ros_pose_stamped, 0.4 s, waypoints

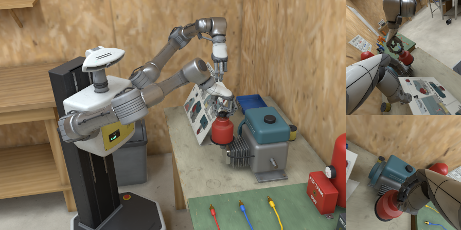R 581 149 273, 0 -1 -100, 89 45 0, 27, tips 15 27 134, 26 70 135, 7 72 135, -11 43 69. L 447 368 331, 0 0 -100, -57 82 0, 65, tips 12 -10 134, 26 -91 135, 7 -92 135, -11 -44 72. Base. Camera 1143 -1070 1045, -48 72 -50, 85 53 -5
right_pose: {position: {x: 0.5806, y: 0.1493, z: 0.2730}, orientation: {x: 0.525, y: 0.851, z: -0.002, w: 0.002}}
right_gripper: {position: 0.0272}
right_thumb: {thumb_x: 0.0148, thumb_y: 0.0273, thumb_z: 0.1337}
right_index: {index_x: 0.0257, index_y: 0.0697, index_z: 0.1352}
right_middle: {middle_x: 0.0069, middle_y: 0.0718, middle_z: 0.1349}
right_ring: {ring_x: -0.0108, ring_y: 0.0432, ring_z: 0.0695}
left_pose: {position: {x: 0.4473, y: 0.3684, z: 0.3314}, orientation: {x: 0.299, y: -0.954, z: 0.000, w: 0.001}}
left_gripper: {position: 0.0649}
left_thumb: {thumb_x: 0.0120, thumb_y: -0.0103, thumb_z: 0.1340}
left_index: {index_x: 0.0257, index_y: -0.0912, index_z: 0.1351}
left_middle: {middle_x: 0.0073, middle_y: -0.0918, middle_z: 0.1350}
left_ring: {ring_x: -0.0109, ring_y: -0.0436, ring_z: 0.0716}
base: {forward: 0.0000, left: 0.0000, turn_left: 0.000}

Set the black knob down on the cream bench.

right_pose: {position: {x: 0.5811, y: 0.1491, z: 0.2749}, orientation: {x: 0.436, y: 0.900, z: 0.001, w: 0.001}}
right_gripper: {position: 0.0116}
right_thumb: {thumb_x: 0.0154, thumb_y: 0.0397, thumb_z: 0.1311}
right_index: {index_x: 0.0246, index_y: 0.0633, index_z: 0.1333}
right_middle: {middle_x: 0.0069, middle_y: 0.0653, middle_z: 0.1330}
right_ring: {ring_x: -0.0108, ring_y: 0.0432, ring_z: 0.0655}
left_pose: {position: {x: 0.4475, y: 0.3682, z: 0.3314}, orientation: {x: 0.299, y: -0.954, z: 0.000, w: 0.001}}
left_gripper: {position: 0.0656}
left_thumb: {thumb_x: 0.0119, thumb_y: -0.0096, thumb_z: 0.1340}
left_index: {index_x: 0.0256, index_y: -0.0913, index_z: 0.1351}
left_middle: {middle_x: 0.0069, middle_y: -0.0923, middle_z: 0.1351}
left_ring: {ring_x: -0.0102, ring_y: -0.0435, ring_z: 0.0712}
base: {forward: 0.0000, left: 0.0001, turn_left: 0.000}
